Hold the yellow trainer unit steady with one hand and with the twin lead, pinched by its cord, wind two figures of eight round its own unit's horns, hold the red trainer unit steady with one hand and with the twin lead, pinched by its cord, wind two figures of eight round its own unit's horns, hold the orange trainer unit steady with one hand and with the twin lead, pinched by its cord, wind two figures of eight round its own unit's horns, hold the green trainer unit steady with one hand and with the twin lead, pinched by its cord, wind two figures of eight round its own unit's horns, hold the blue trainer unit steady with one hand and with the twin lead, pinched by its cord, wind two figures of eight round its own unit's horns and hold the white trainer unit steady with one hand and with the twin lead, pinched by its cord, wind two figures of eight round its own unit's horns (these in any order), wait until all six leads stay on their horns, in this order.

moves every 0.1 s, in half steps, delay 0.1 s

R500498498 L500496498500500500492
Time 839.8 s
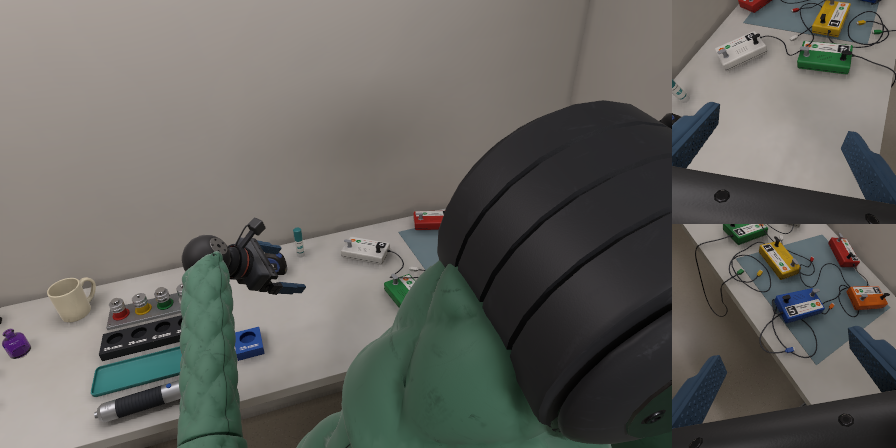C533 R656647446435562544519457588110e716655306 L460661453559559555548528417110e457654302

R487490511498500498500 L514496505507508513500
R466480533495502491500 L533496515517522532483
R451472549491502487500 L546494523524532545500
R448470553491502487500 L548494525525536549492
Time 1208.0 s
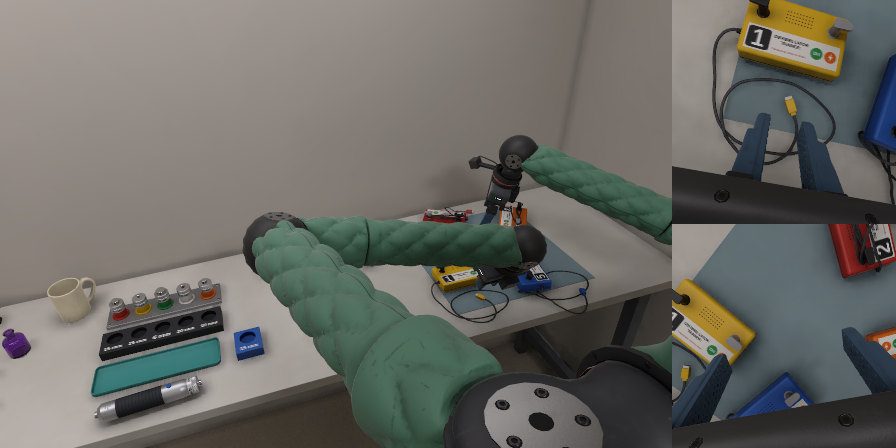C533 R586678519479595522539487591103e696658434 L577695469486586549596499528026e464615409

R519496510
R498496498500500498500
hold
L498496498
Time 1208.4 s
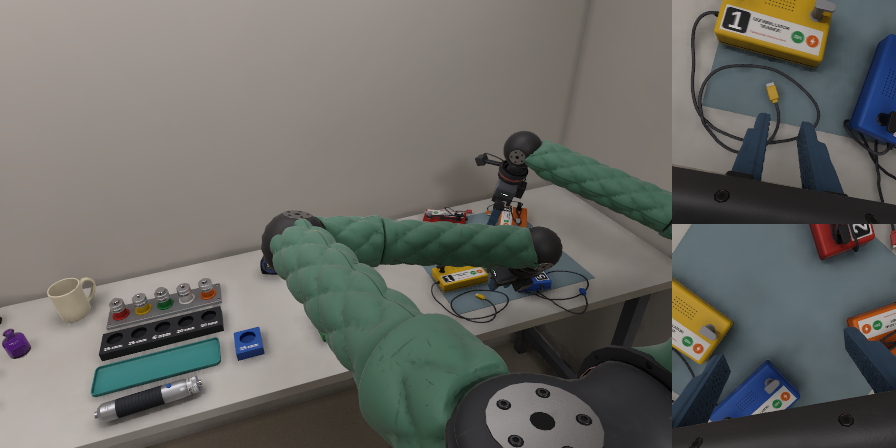C533 R591678522484596522542487590103e698655435 L581696469485586549596501528026e471617412

R500498498
hold
hold
hold
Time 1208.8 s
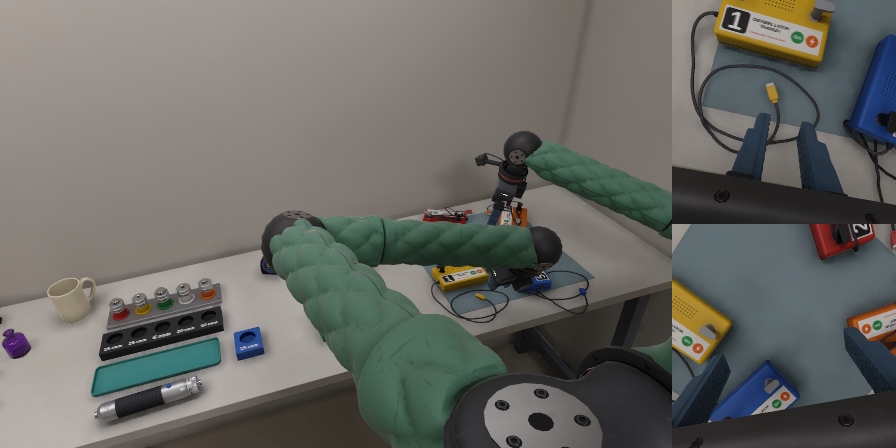C533 R591679522484596522542487590103e698655435 L582696469485586549596501528026e471617412

hold
hold
R496496496
R494496495 L496496496
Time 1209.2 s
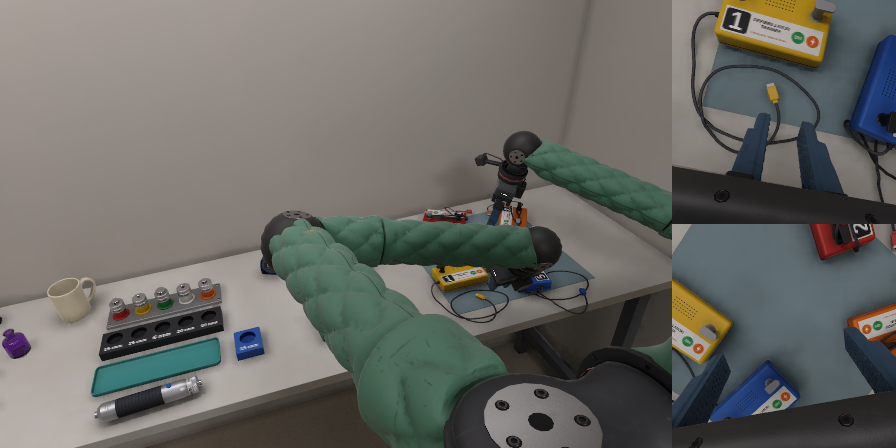C533 R591679522484596522541487590103e698655435 L581696469485586549596500528026e471617412

R494496495
hold
L498498498
hold
L498500498
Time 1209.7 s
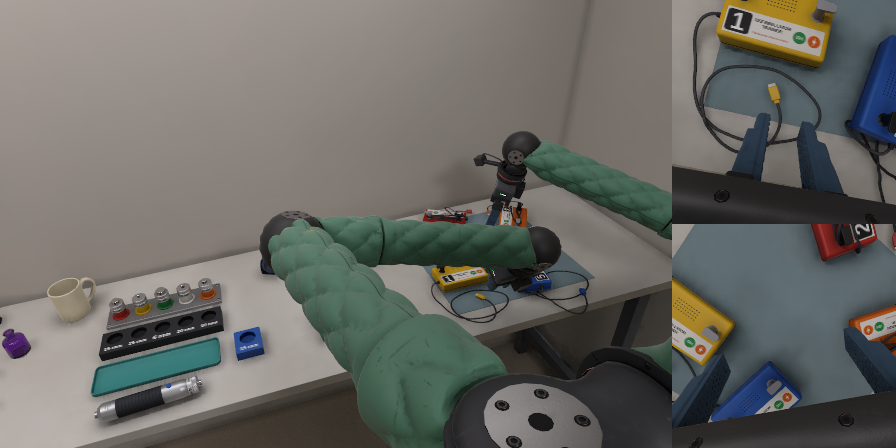C533 R591678522484596522541487590103e697655435 L581696469485586549596500528026e471617412

L495522510498504500500
L492554521498508500500
L490566523498508498500
L495556514
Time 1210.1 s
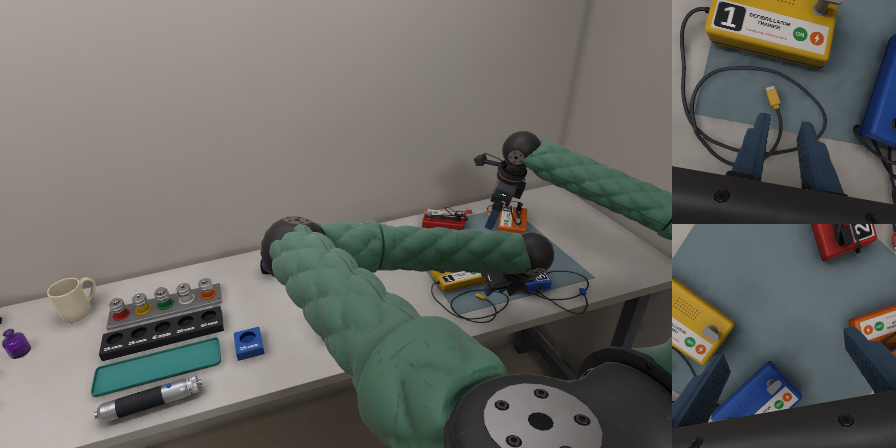C533 R591678522484596522541487590103e697655435 L580704472487587548597501525026e471619412

L496540504500502500500
L500528498
L500512498
hold
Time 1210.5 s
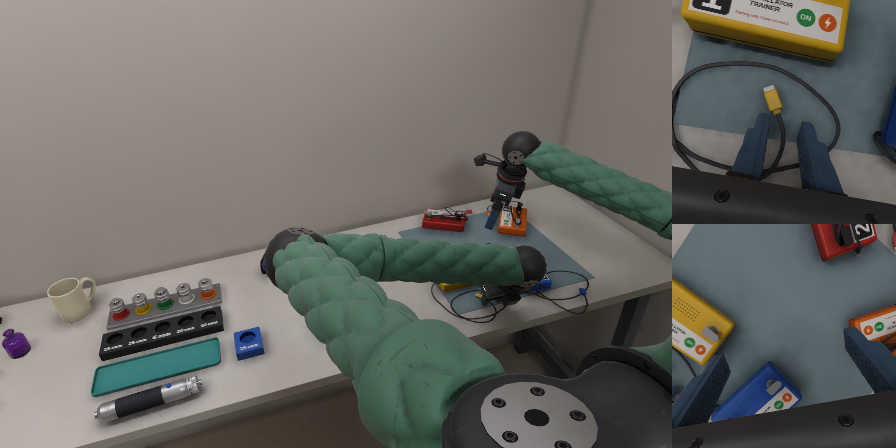C533 R591678522484596522541487590103e697655435 L580712473488587548597501523026e472625411

hold
L498498498500500500474
R498496498
hold
hold
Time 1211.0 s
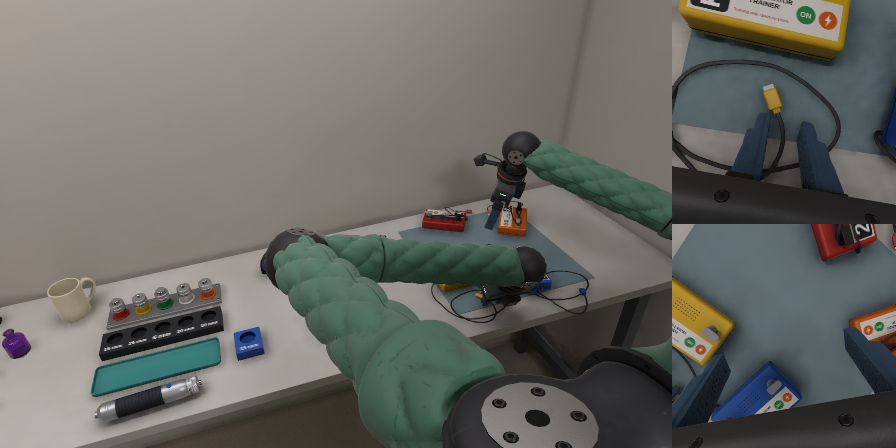C533 R590678522484596522541487590103e697655435 L580712473488587548597500523016e472625411

hold
hold
hold
L498478498
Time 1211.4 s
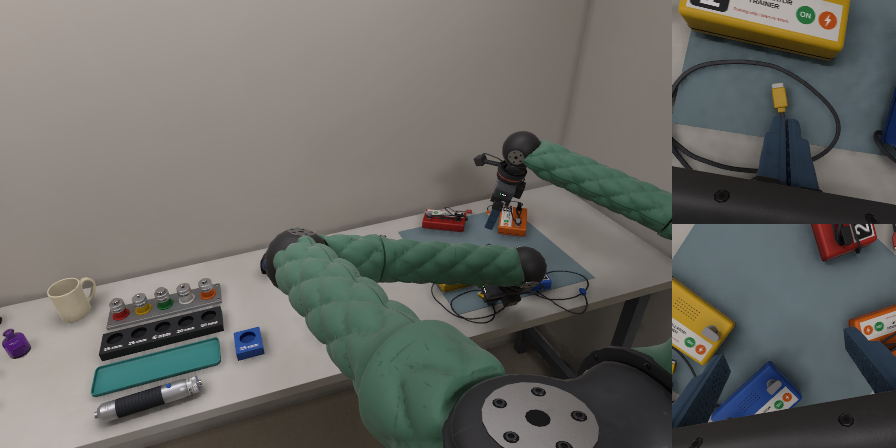C533 R591678522484596522541487590103e697655435 L580712473488587548597500523001e472625411

L498452498
L496422498e491458505
R498496496500498500500 L494406495500500498500e487446505
R498496496500496500500 L486394495500498496500e476446498
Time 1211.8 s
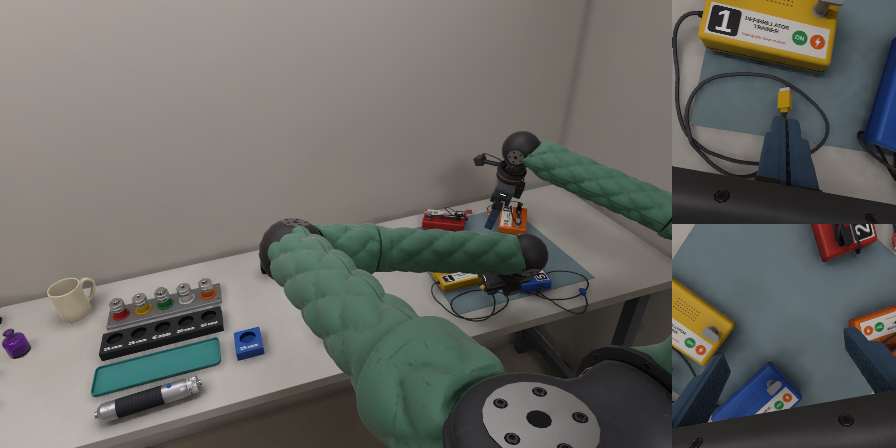C533 R590678522484596521541487590103e697655435 L579701473488587548597500523001e470620411

R498496498498494500500 L477392494498496496500
R498496498498492500500 L469392493498494496500
R498496498498490500500 L467390491498492496500
R500498496498488500500 L465394490499492494500
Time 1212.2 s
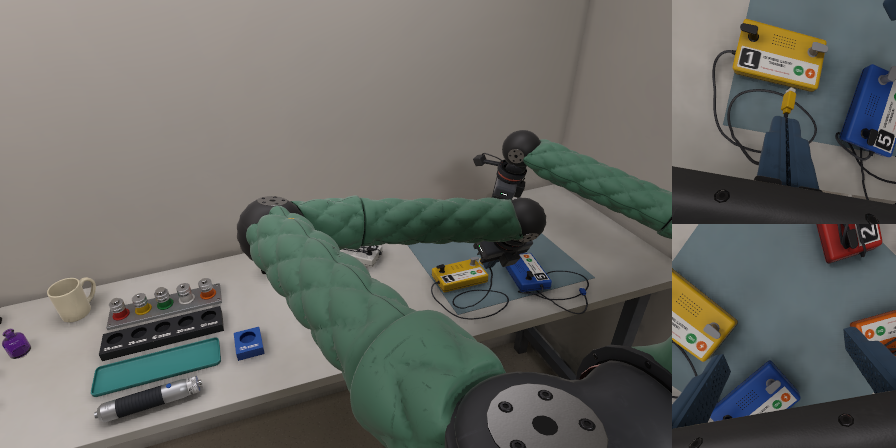C533 R590678522482597520537488592103e697655435 L574679472489587547596497526001e463607409

R500496496498488500500 L465392490497494494500
R498496496498490500500 L465392490497494494500
R498494498496490500500 L465392490498492496500
R498496498496488500500e485500507 L465394488498492496500e470450479
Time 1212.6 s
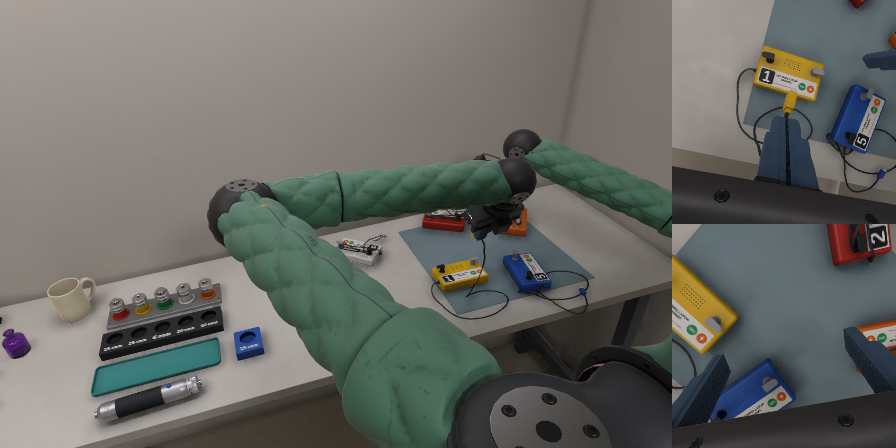C533 R590678522481597516529490595103e697654436 L567657471491589545595494531001e455597405

R498496498498488500500 L465394490499494494500e472448477
R498496496498490500500 L465394488499494494500
R498496496498490502500 L463392488499494494500
R493496493498490502500 L461394490498496496500
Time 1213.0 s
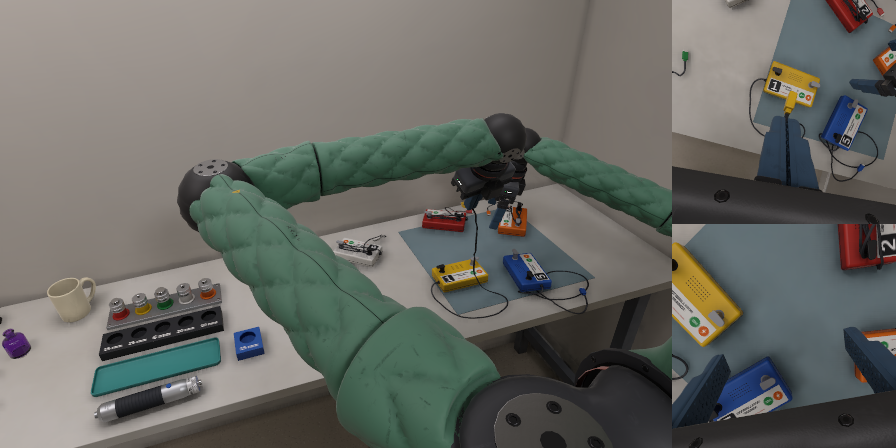C533 R590678521480597513522492597103e697654436 L561638469492589544593491535001e447585399

R487500491496492502500 L457396492498498498500
R469500485494496501500 L451400491498504498500
R454502479494498501500e454504513 L444404492500510500500
R438504474494500499500e444506514 L438406494502514502500
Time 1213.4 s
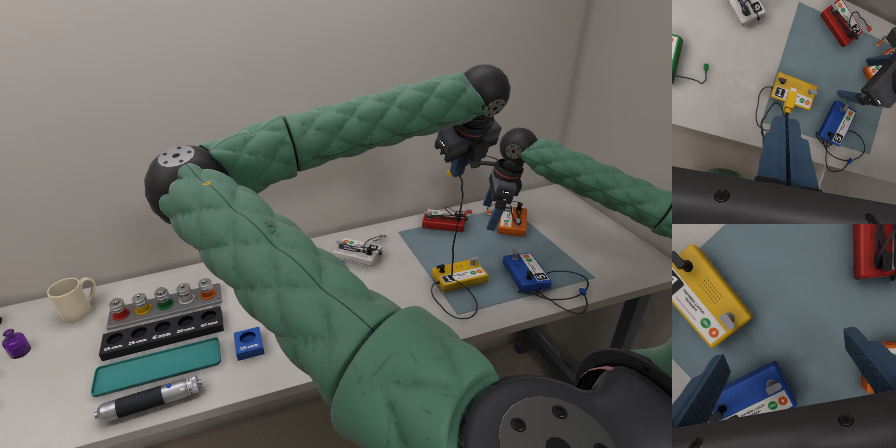C533 R586679520478597508517496599103e695655437 L550614468495590543593489535001e440575392

R432504473492504499500e438510516 L434404493504518502500
R429506469492504501500e434516513 L432408493504520502500
R431504471492504501500e435516511 L432408493504520502500
R433504471492504501500e435512511 L436408493504518504500
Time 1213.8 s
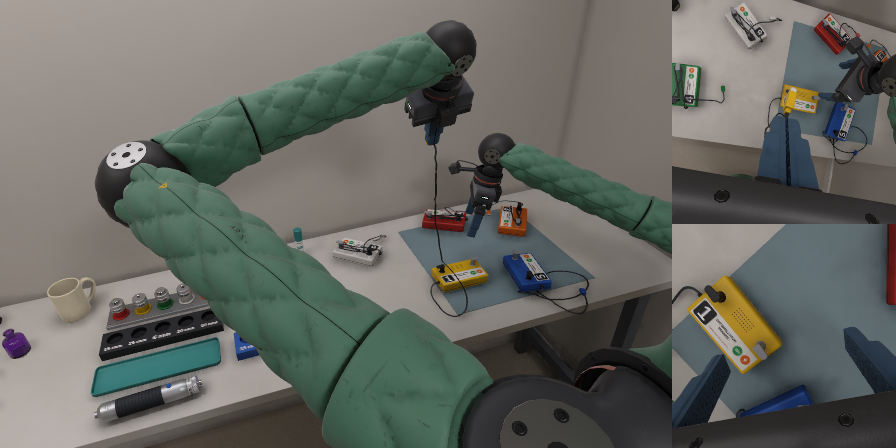C533 R572680514478597503519501598103e685657439 L537595467499589546597490522001e431568381

R433506469492504501500e435512511 L439410492504518504500
R443508468494498503500e447512507 L444410494504518504500
R456514463496488504500 L448412495504516502500
R484518464499476506500 L468428495504510502500
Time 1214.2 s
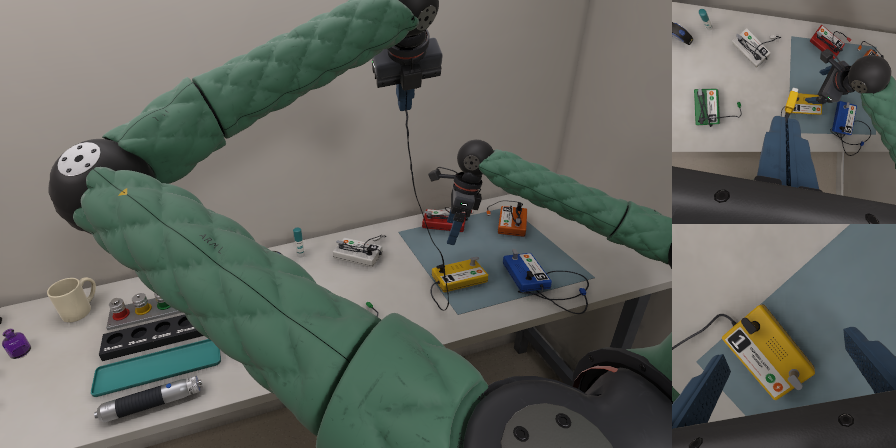C533 R559683508476597498518507598103e675659441 L524576466503588548599492509001e424563371

R509520467503468506500 L486446497
R527520471505464507500 L502458498
R527518471505462507500 L508464499e511484509
R529520473505462509500 L504466498
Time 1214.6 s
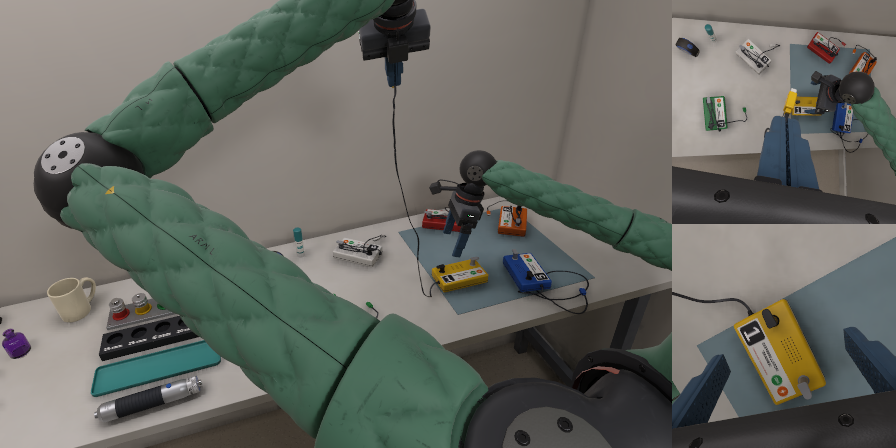C533 R560687502474596494495505600103e678662438 L520565466504587549600492506001e423559368

R527520473507464509500 L500466498
R520514480506476505500 L500476498
R507504489502490502500
hold
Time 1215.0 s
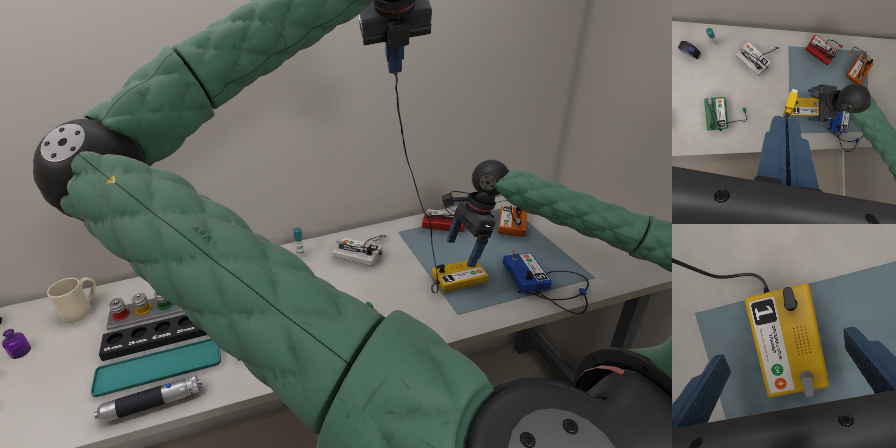C533 R564691497471595492474500596103e685664435 L521560466504587549600493506001e424556368

hold
R500496500
hold
R502496498 L502496496
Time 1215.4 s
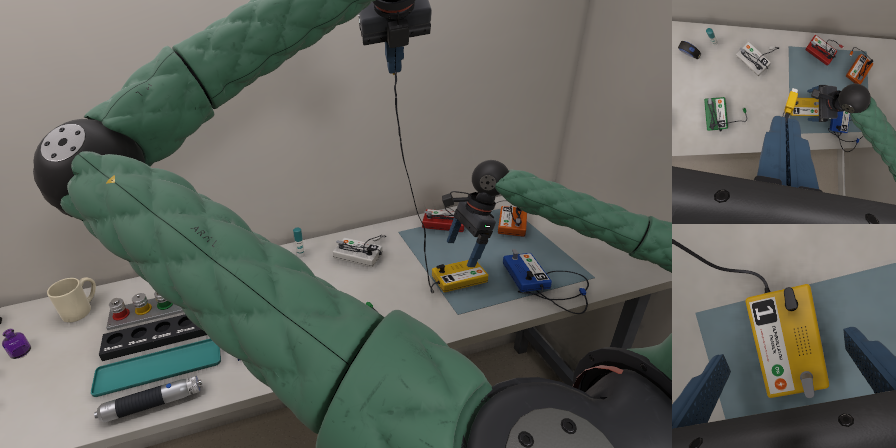C533 R564691497471595492474500596103e685664435 L520560466504587549600493506001e424556368

R504496498 L504496496
R504496500 L506496497
L504496496
hold
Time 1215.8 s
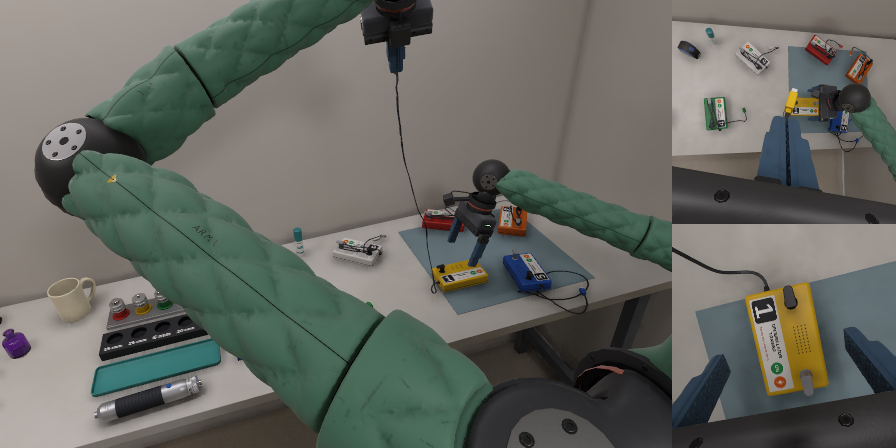C533 R565691497471595492474500596103e686664435 L521560466504587549600493506001e425555368

hold
hold
hold
hold
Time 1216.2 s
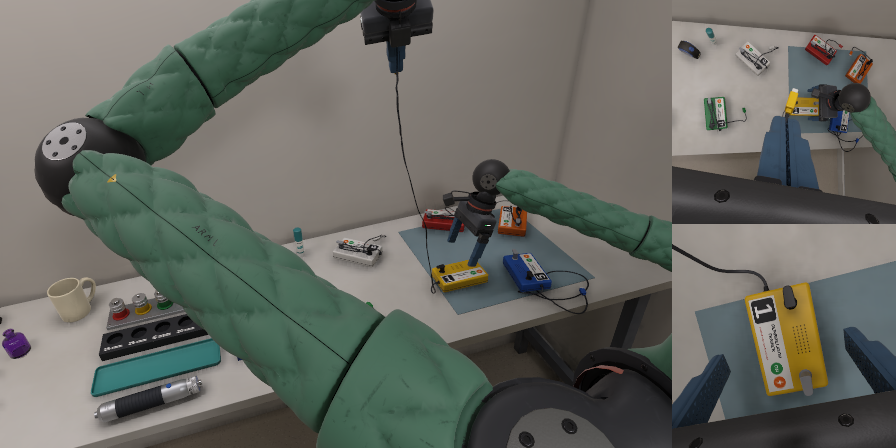C533 R565691498471595492474500596103e686664435 L521560466504587549600493506001e425555368

hold
hold
hold
hold
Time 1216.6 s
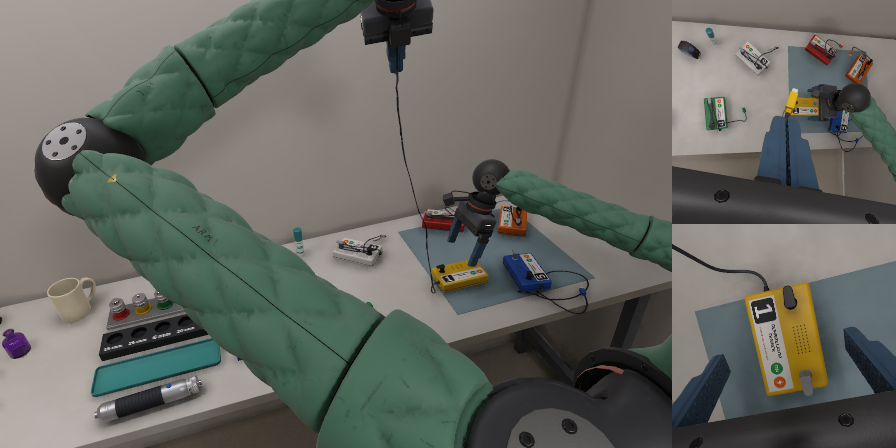C533 R565691497471595492474500596103e686664435 L521560466504587549600493506001e425555368

hold
hold
hold
hold
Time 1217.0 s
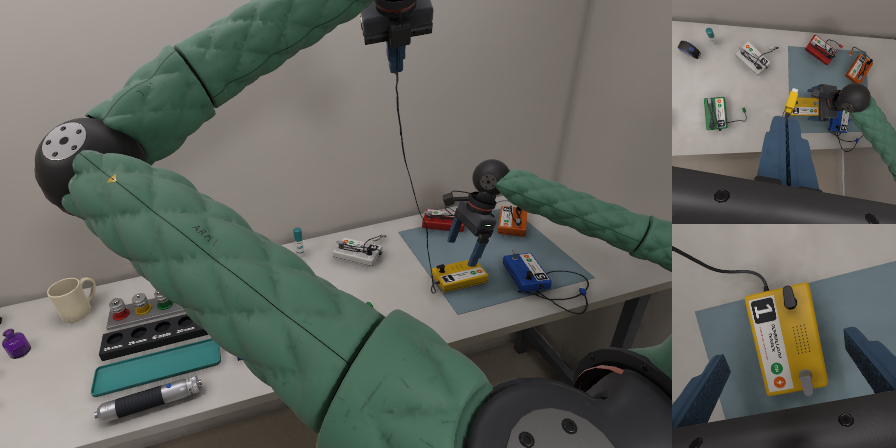C533 R565691498471595492474500596103e686664435 L521560466504587549600493506001e425555368

hold
hold
hold
hold
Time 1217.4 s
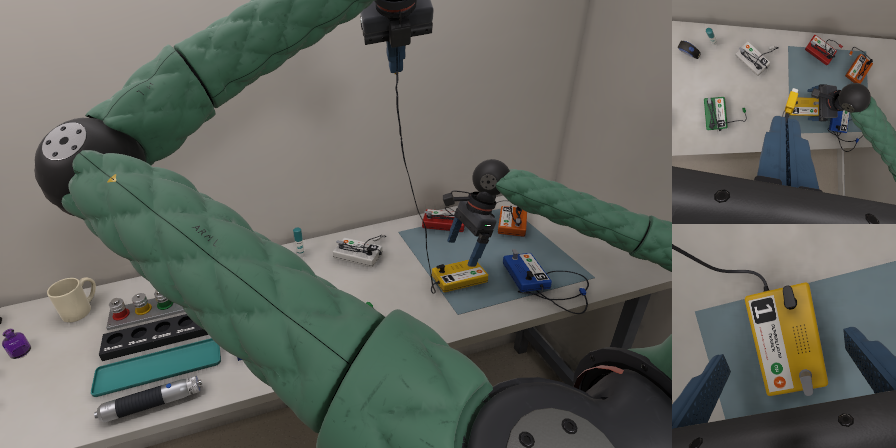C533 R565691497471595492474500596103e686664435 L521560466504587549600493506001e425555368

hold
hold
R502502498
R502532498
